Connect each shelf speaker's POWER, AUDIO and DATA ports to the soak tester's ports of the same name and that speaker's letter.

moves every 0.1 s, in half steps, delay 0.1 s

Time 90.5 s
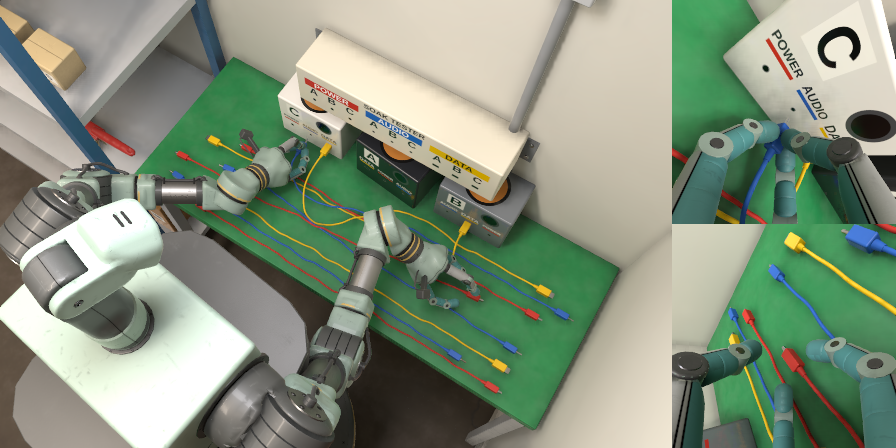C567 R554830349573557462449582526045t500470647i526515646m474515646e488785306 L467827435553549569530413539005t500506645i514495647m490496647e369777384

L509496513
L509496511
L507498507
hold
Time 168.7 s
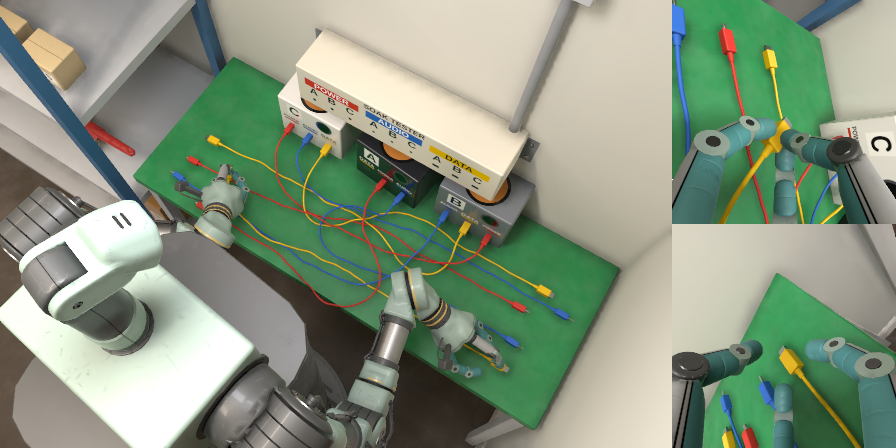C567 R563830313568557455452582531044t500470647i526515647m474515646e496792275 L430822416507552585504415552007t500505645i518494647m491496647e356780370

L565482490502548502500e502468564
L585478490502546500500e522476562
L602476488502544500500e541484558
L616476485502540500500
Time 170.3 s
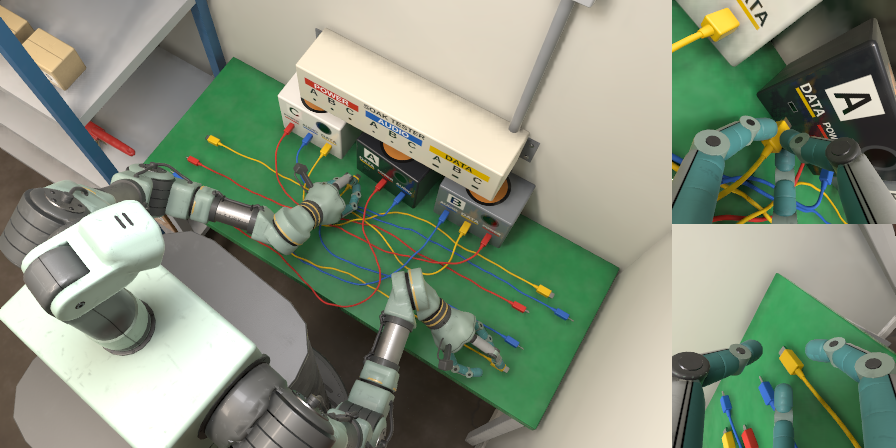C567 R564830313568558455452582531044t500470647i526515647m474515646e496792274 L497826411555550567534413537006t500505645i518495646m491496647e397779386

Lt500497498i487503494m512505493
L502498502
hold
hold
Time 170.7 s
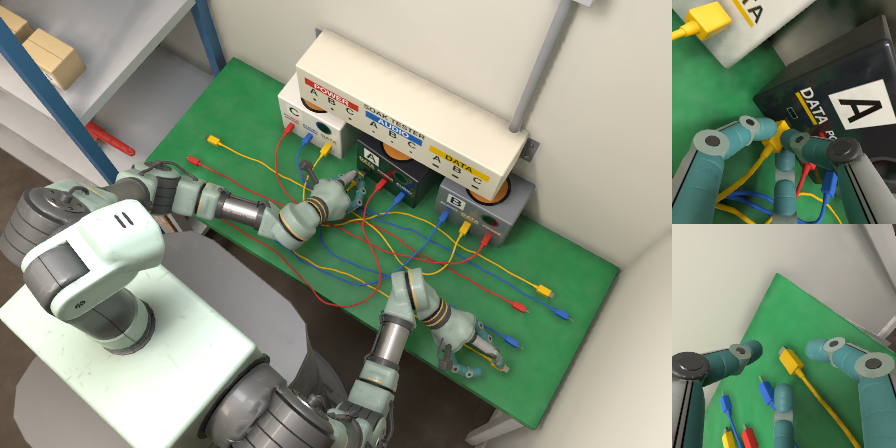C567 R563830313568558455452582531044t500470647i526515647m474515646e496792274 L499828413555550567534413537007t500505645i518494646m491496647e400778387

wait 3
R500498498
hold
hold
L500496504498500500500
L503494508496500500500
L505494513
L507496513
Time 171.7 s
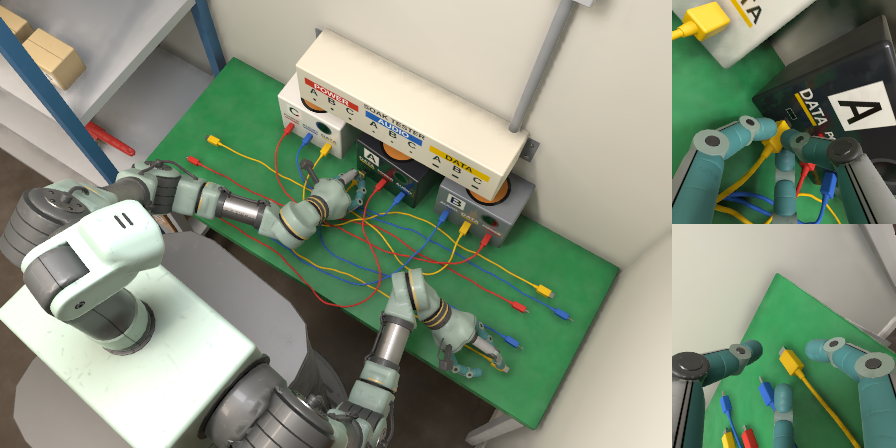C567 R564830313568558455452582531044t500470647i526515647m474515646e496792274 L499827414555551566534414538007t500505645i518494646m491496647e400777388

L507498511
L507496509
hold
hold
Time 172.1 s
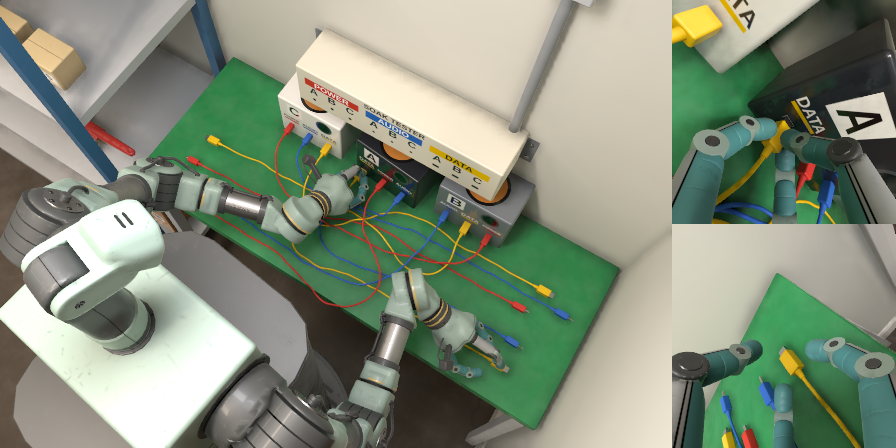C567 R564830313568557455452582531044t500470647i526515647m474515646e496792274 L501827416555551566534414539007t500505645i518494646m491496647e401777388

Lt499494497i485504493m515506492
R500498500 Lt499493497i484505493m516507491
Lt499493496i483505492
Lt499494497m517507490
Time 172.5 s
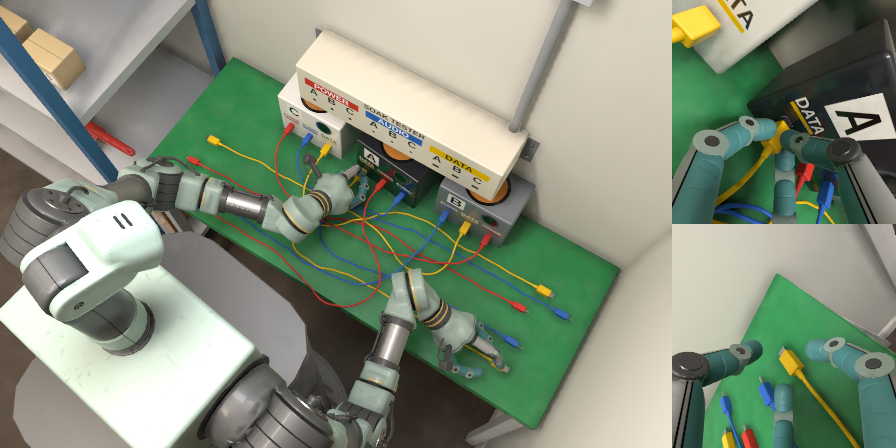C567 R564830312568557455452582531044t500470647i526515647m474515646e496792274 L501827416555551566534414539006t500504645i518494646m491496647e401777388

L502496504500500500500t499489493i477509487m523511484
L505496507498502502500t499486491i473512483m526514480
L507496509498504502500t499486491i472512483m527514480
L507494511t499487492i472511483
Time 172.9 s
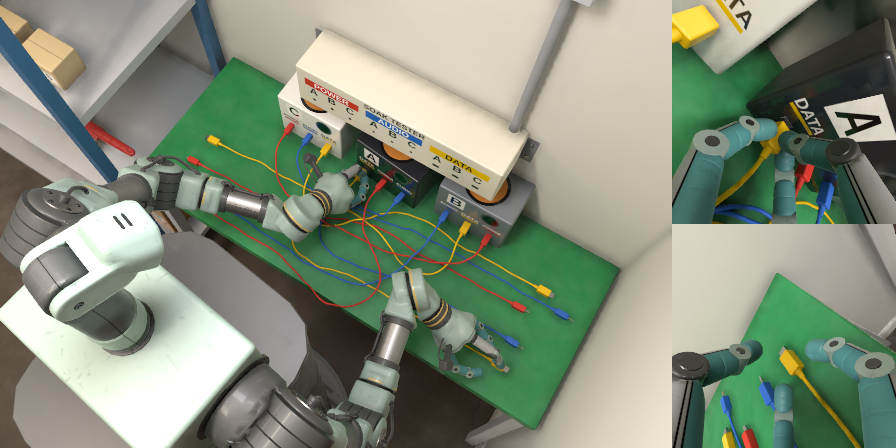C567 R564830313568557455452582531044t500470647i526515647m474515646e496792274 L501827417555552565535415539004t500503644i517495646m492496646e402776389

Lt499487492
L507494511500502500500t499488493
L507496513t499488493
L509496513
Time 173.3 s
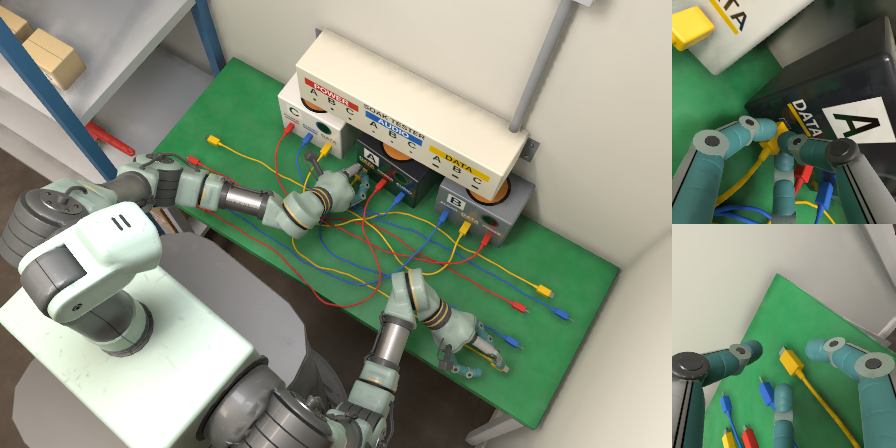C567 R564830312568557455452582531044t500470647i526515647m474515646e496792275 L501827417556553563536415539004t500502644i517494646m492495647e402775390

hold
L509496511
hold
L507494511
hold
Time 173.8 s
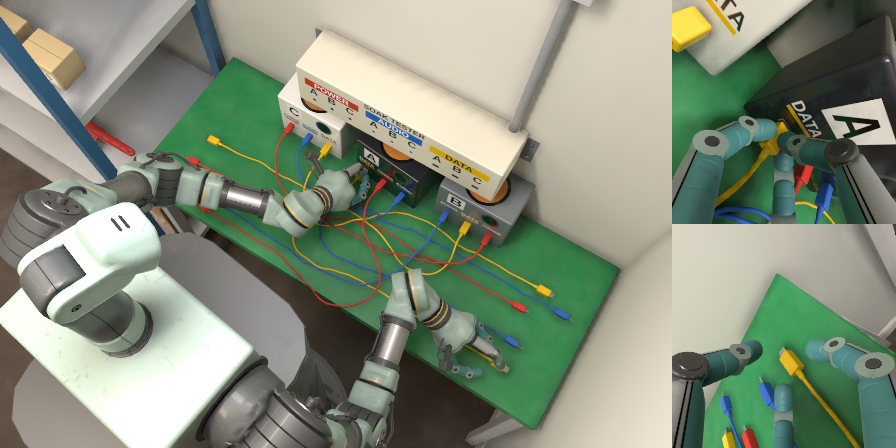C567 R564830312568557455452582532044t500470647i526515647m474515646e496792275 L502827417556554563536416540004t500502644i517494646m492495647e402775390

hold
Lt499489493i472510483
hold
hold
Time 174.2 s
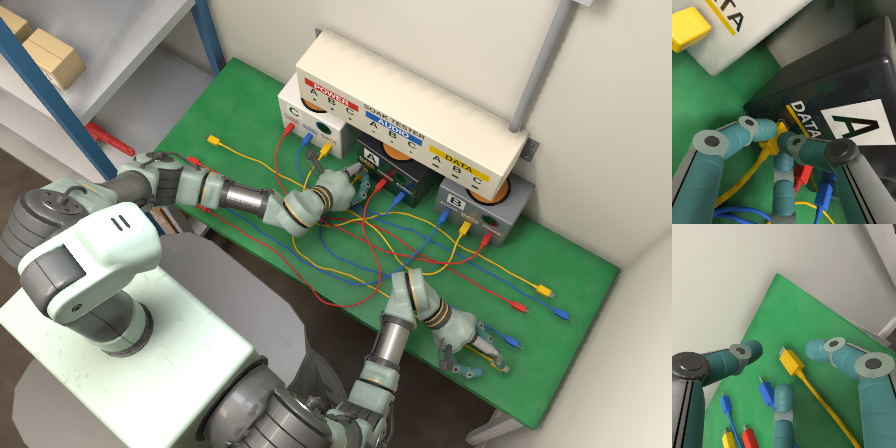C567 R564830313568557455452582531044t500470647i526515647m474515646e496792275 L502827417556554563536416540004t500502644i517494646m492495647e402775390

hold
L507496511500500496500
hold
L507494513501500494500t499490494
hold
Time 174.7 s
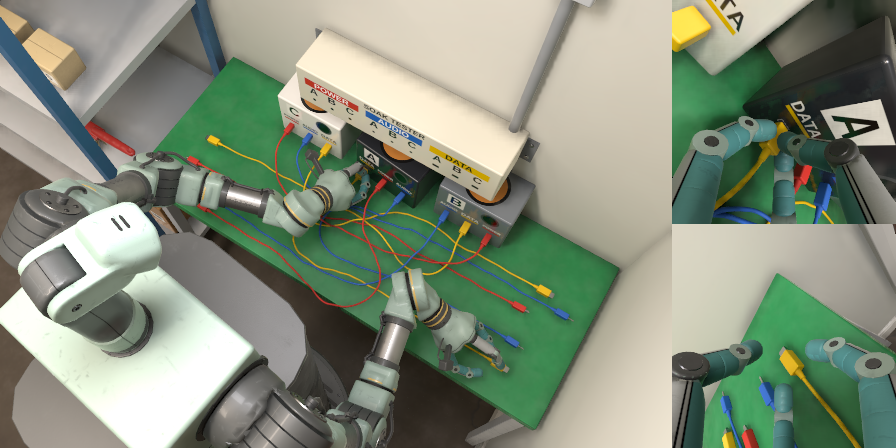C567 R564830312568557455452582532044t500470647i526515647m474515646e496792275 L502827417557553563535415540004t500502644i517494646m492495647e402775390

hold
L507494511
L507496511t499490494i471509484m527514480
L507498511
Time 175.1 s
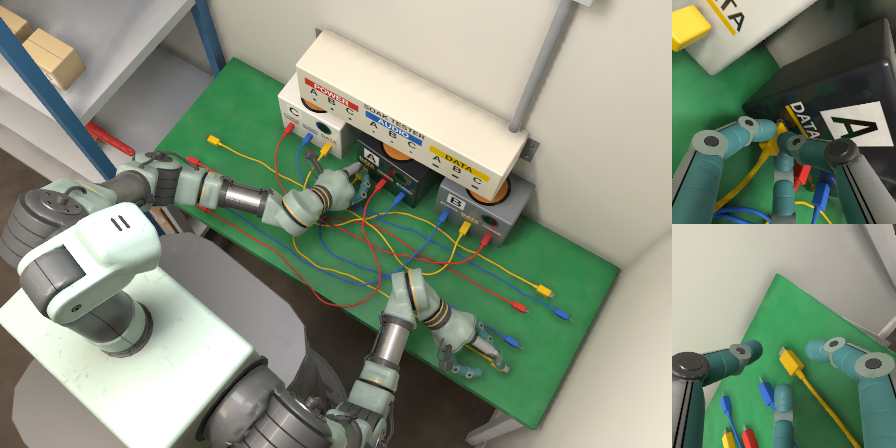C567 R564830312568557455452582531044t500470647i526515647m474515646e496792275 L502827417557553563534415540004t500502644i517494646m492495647e402775390

L507500511
hold
L507496511
hold
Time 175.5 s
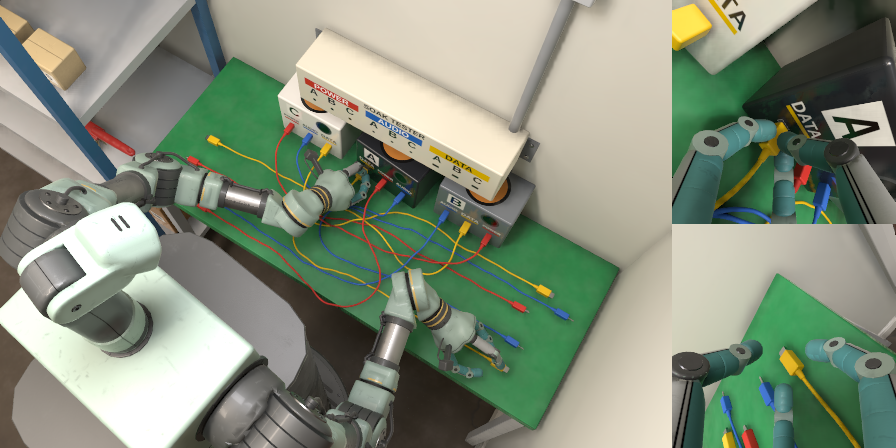C567 R564830312568557455452582532044t500470647i526515647m474515646e496792275 L502827417557553563534415540004t500502644i517493646m492495647e402775390

hold
L500498500500500500500t499493496i478509489m522511486
L498496500t500497499i492503497m508504496
Lt500501500i500499500m499500500
Lt500502500i501499500m499499500
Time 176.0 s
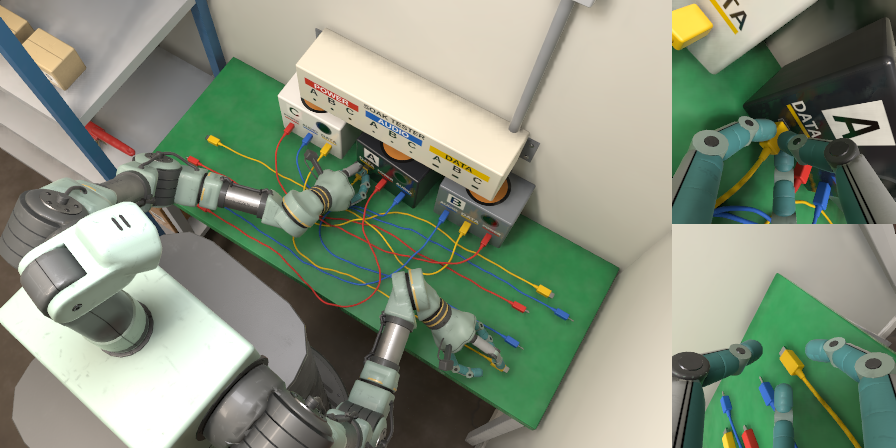C567 R564830313568557455452582531044t500470647i526515647m474515646e496792275 L501827417557553563534415541006t500503644i518493646m491495647e401775390

Lt500503499i502499499m498499499
L498498498t500505500i503498499m497498499
L491498493506500497500t500512501i506495500m493496499
L483502486511498491500t500512503i505495501
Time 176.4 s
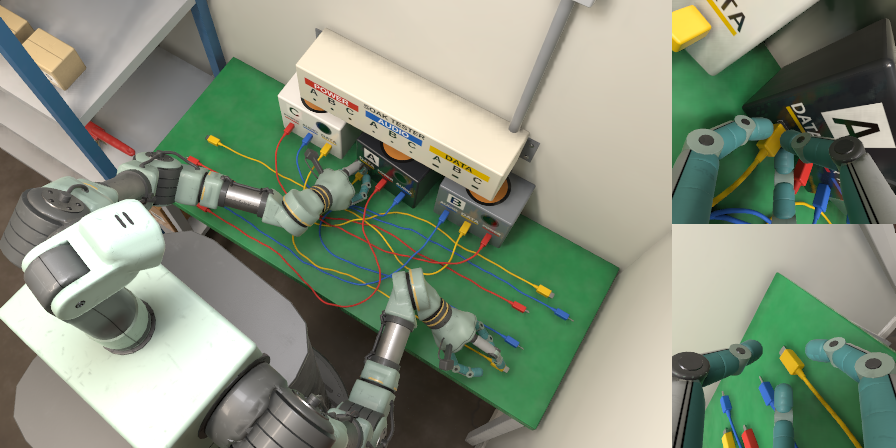C567 R564830313568558455452582531044t500470647i526515647m474515646e496792274 L502827418557553563534415540013t500507644i521491646m488493646e401776390

L478508482522496484500t500510502i501497501m496498500
L476512482528496479500i497500500
L482514482530496477500i495502500
L487512487526498478500i494503500
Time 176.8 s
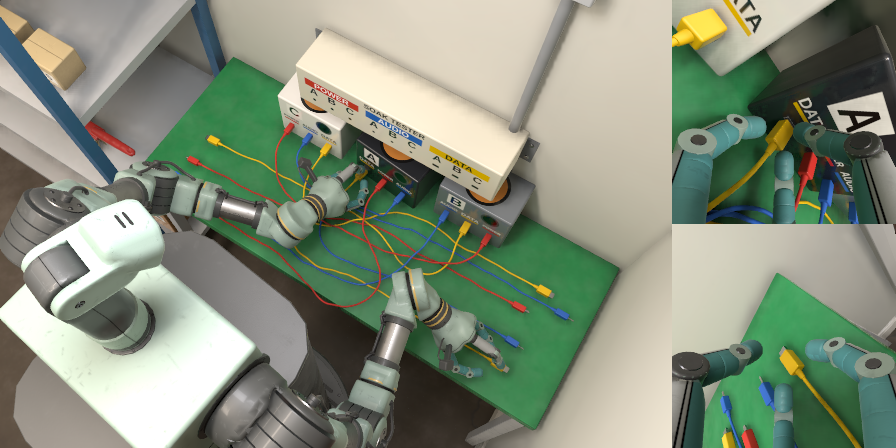C567 R564830313568557455452582531044t500470647i526515647m474515646e496792274 L498828415560540570526408530027t500519646i522488646m483490646e398780384

L493508491517498486500
hold
hold
hold
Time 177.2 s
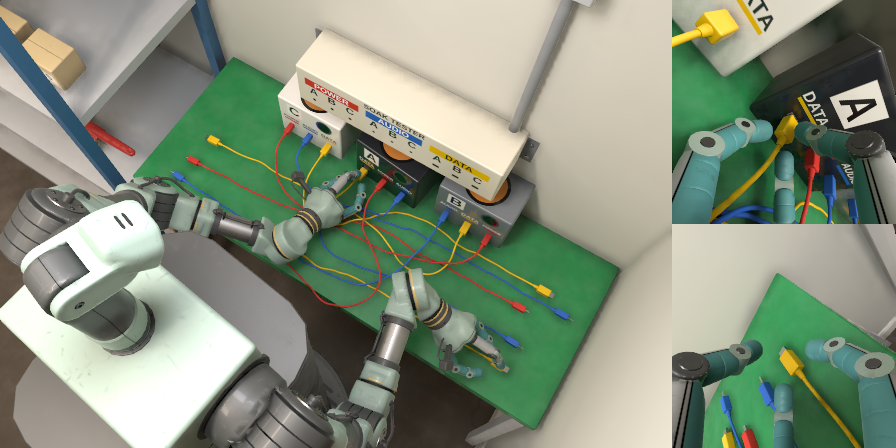C567 R564830313568558455452582531044t500470647i526515647m474515646e496792274 L497829414562528573518404521023t500519646i518490646m483490646e398782380

hold
L498500500t500496500i496502500m504502500
L496504500
Lt500496500i496502500m504502500
L496502500t500496500i496502500m504502500
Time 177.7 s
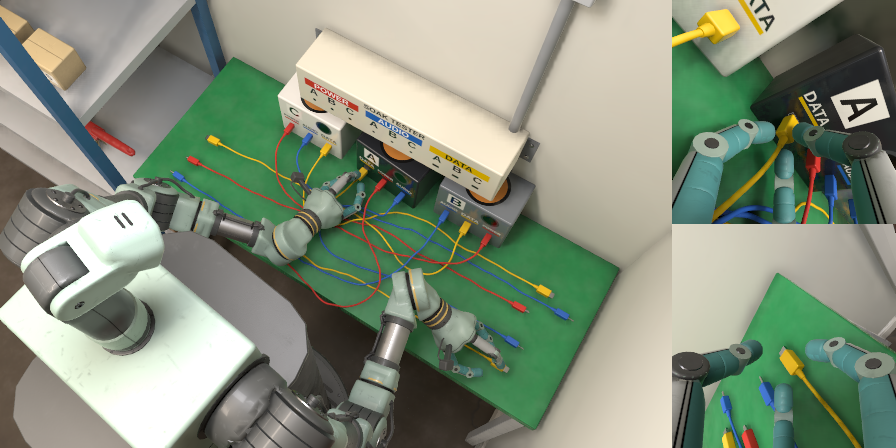C567 R564830313568557455452582531044t500470647i526515647m474515646e496792274 L497830414562528574518404521018t500516646i515492647m485491646e398783380

Lt500496500i496502500m504502500
Lt500496500i496502500m504502500
Lt500501500i495502500m504502500
L500496500i495503500m504503500
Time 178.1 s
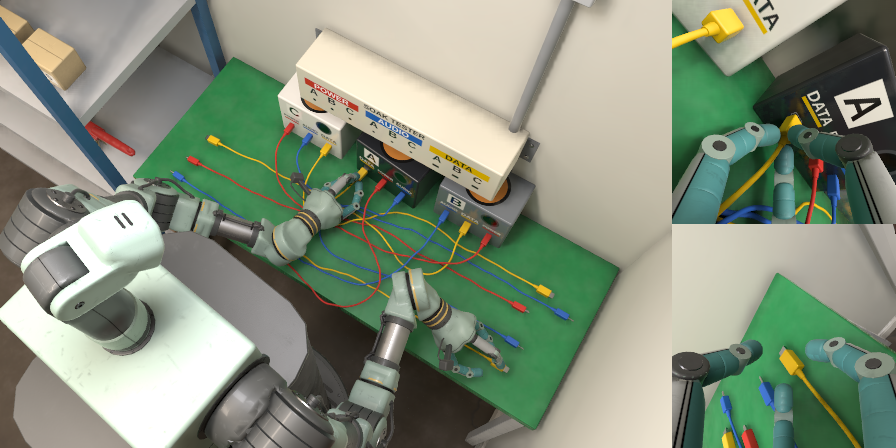C567 R564830313568558455452582531044t500470647i526515647m474515646e496792274 L497830414562528574518404521009t500512646i511494647m489494647e398783380

L502494502i497502500m500500499
L506488505t500490496i489506493m512507493
L508484505t500480490i478512482m523513483
L508482505t500475485i470517473m531518474
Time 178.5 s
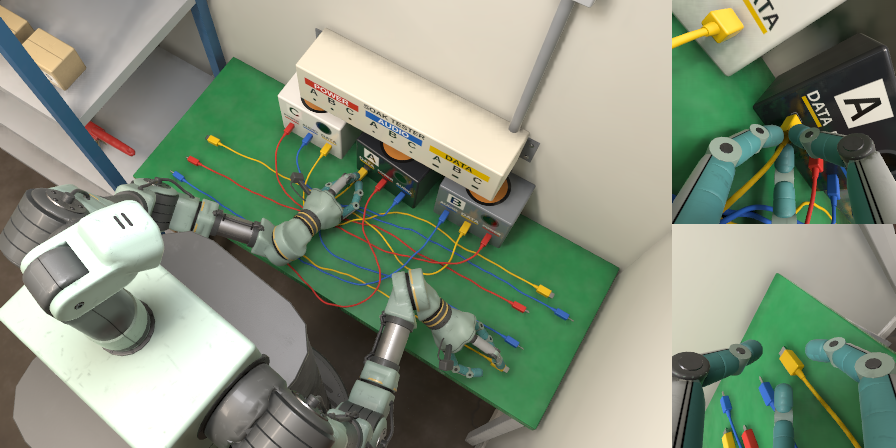C567 R564830313568557455452582531044t500470647i526515647m474515646e496792274 L497830414562528573518404522006t500512646i508496647m490494647e398783380

L507484507t500480487
L507488509
hold
hold
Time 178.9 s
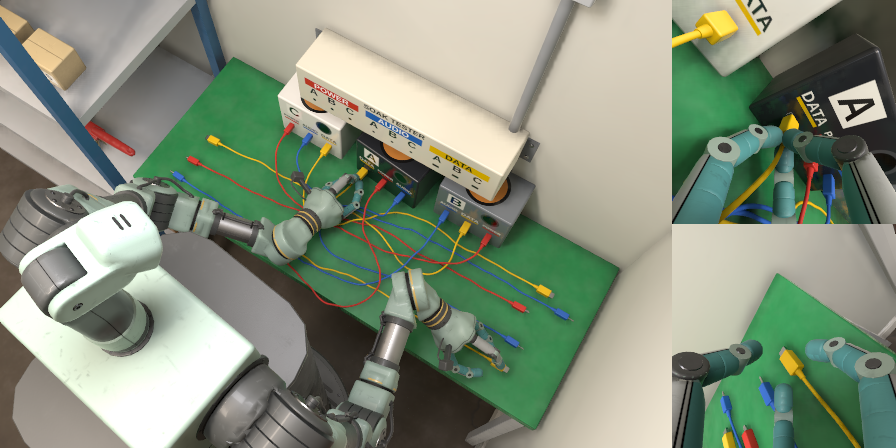C567 R564830313568557455452582531044t500470647i526515647m474515646e496792275 L497829414562529573519404522003t500507644i508495647m490494647e398782380

L509490511
L511490515
L512492517
L514492517
L514490519
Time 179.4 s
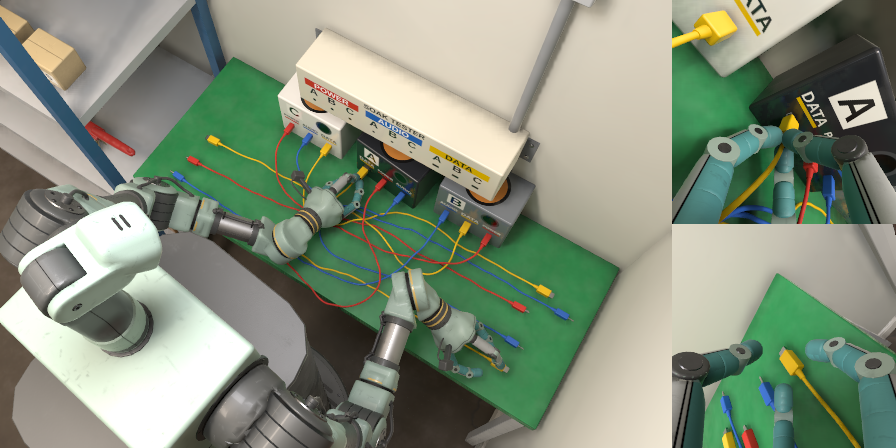C567 R564830312568557455452582531044t500470647i526515647m474515646e496792275 L497829414562529573519404522003t500507644i508495647m490494647e398782381

L516490520
L516488522
L512490517
L512488519
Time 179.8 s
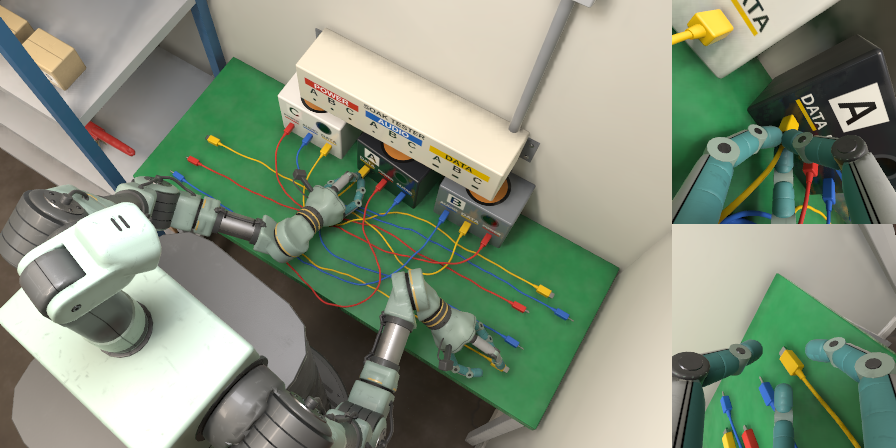C567 R564830313568557455452582531044t500470647i526515647m474515646e496792275 L499829415562529573519404522003t500506644i508494647m490493647e399782381

L512488521
hold
L512488523
hold
hold
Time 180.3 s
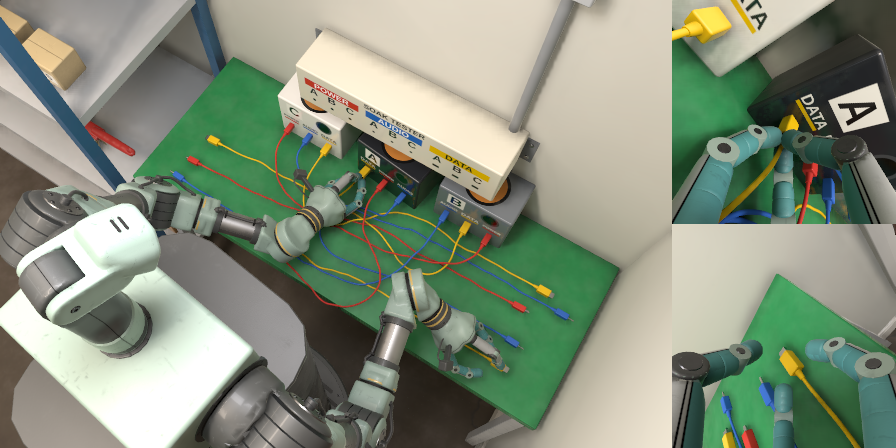C567 R564830312568557455452582532044t500470647i526515647m474515646e497792275 L499829415562530573519404523003t500506643i508494647m490493647e399782381

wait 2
Le517490514
Le523480528
Le532470541
Le538462548
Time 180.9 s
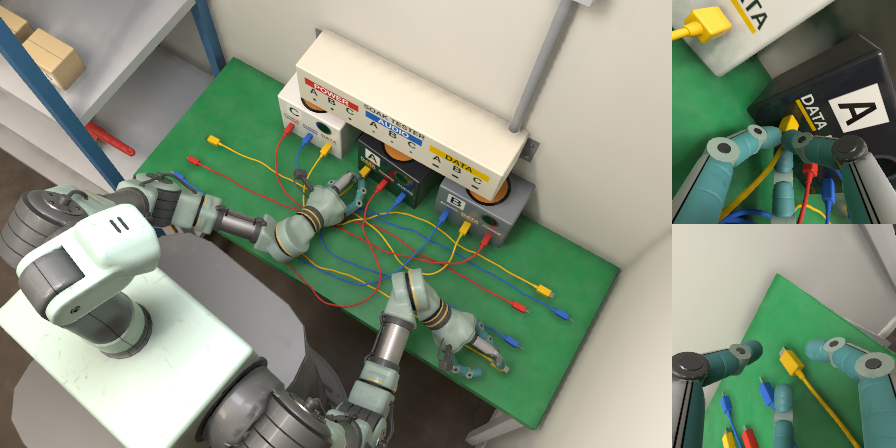C567 R564830312568557455452582532044t500470647i526515647m474515646e497792275 L499829415562530573519404523003t500506643i508494647m490493647e401780384

Le540460546
Le544458544
Le544458540
R498500502 L510488519t500483489i471518475m530518475e543462536
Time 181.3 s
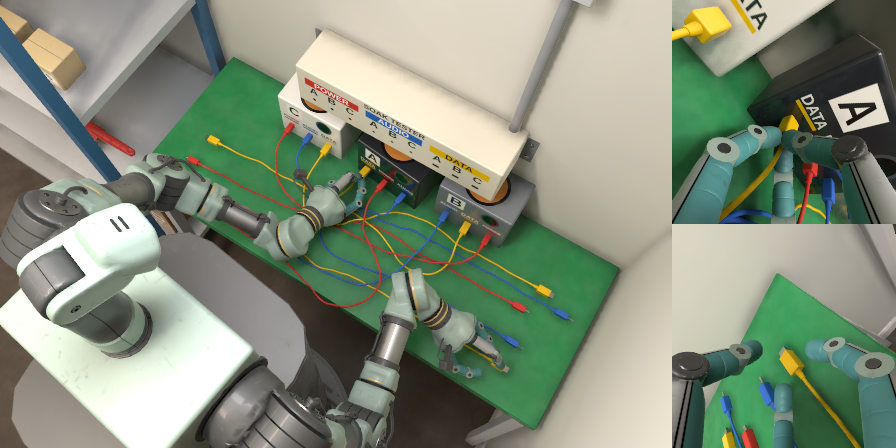C567 R564830312568558455452582532044t500470647i526515647m474515646e497792275 L499829415562530573519404523003t500506643i508494647m490493647e406774391

R489504507500500498500 L503492508502500498500t500493495i482512485m520512485e526474525
R481508512 L496496498500500500500t500511501i503500496m499500496
R476508516498500496500 L495496493t500523503i517492499m485492499
R477506514 L491492489t500525504i519490500m483491500
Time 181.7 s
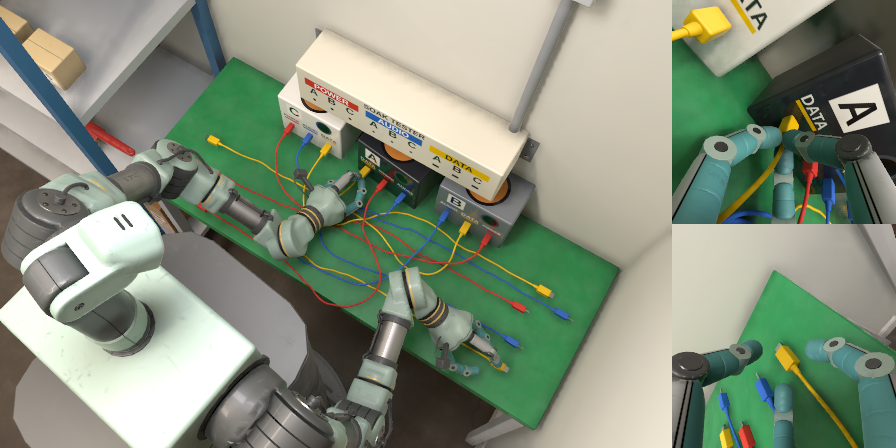C567 R562831314568557455452582531044t500470647i526515647m474515646e496792275 L499829415562530572519405523007t500511643i509494644m489493645e408771393

R481504508 L480486478500498500500t500515502i516491502
L469478471500494500500t500505501i507496501m494497501
L455472468498486500500i501499501
L446468473496474500500t500499500
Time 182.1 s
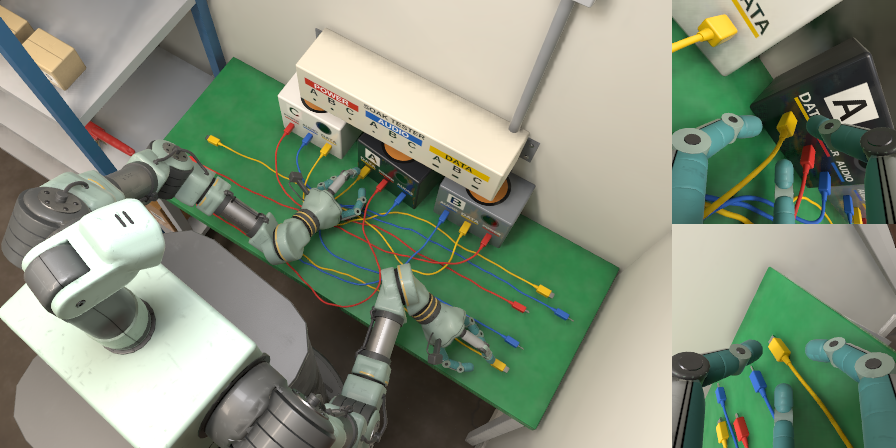C567 R560832316569556454454583531044t500470647i526515647m474515646e493792277 L495827412561530574519405524045t500531647i527485646m474485646e406772393

L438474480492464499500
L431480485492456499500
L425488487490452497500
L421490486492452497500e473540441
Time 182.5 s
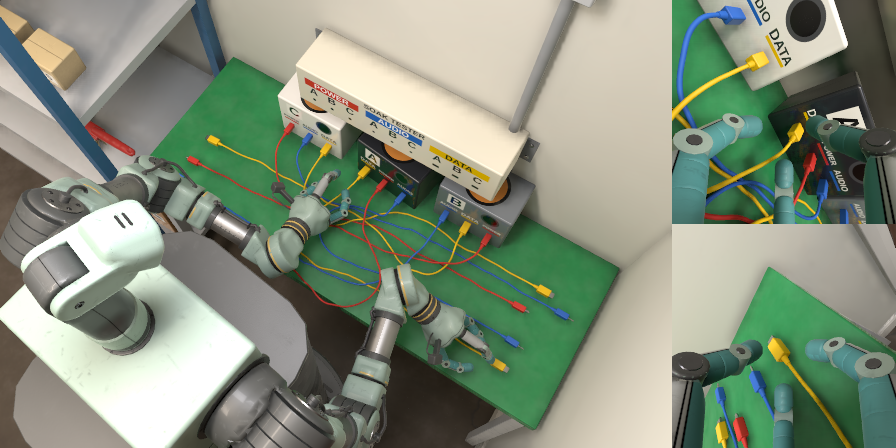C567 R560832316569556454453583531044t500470647i526515647m474515646e493792277 L483823409542534584512406532044t500530647i526485647m474485647e398779386

L419492486492452499500
L417494486492452499500
L415496484490450499500
L415498486490450499500
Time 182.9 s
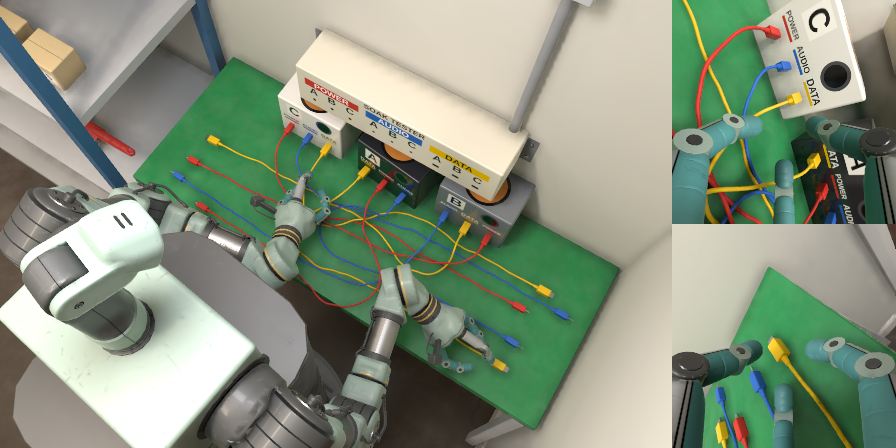C567 R560832316569556454453583531044t500470647i526515647m474515646e493792277 L470822407521538590502408538044t500530647i526485647m474485647e394784378

L415496486490450499500
L415498486492452499500
L415498486492452499500
L415500486492452499500
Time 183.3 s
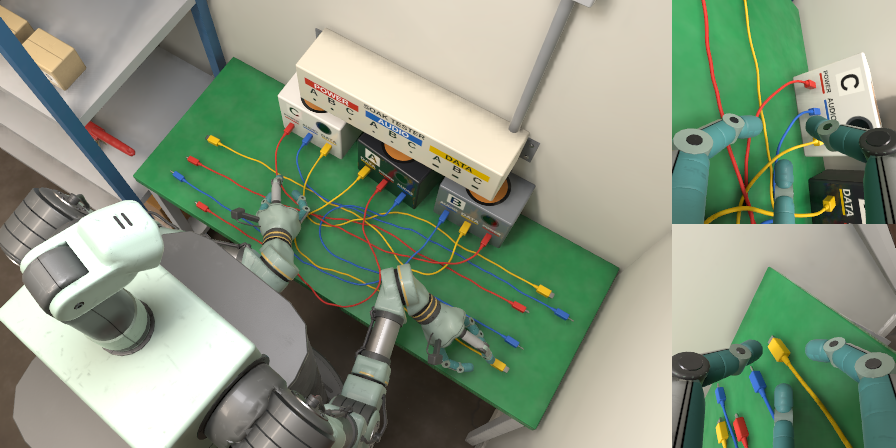C567 R560832316569556454453583531044t500470647i526515647m474515646e493792277 L455822405495543590490410543044t500530647i526485647m474485647e390790365

L417500486490450499500
L419502486490450499500
L421504486490452499500
L421508486492452499500
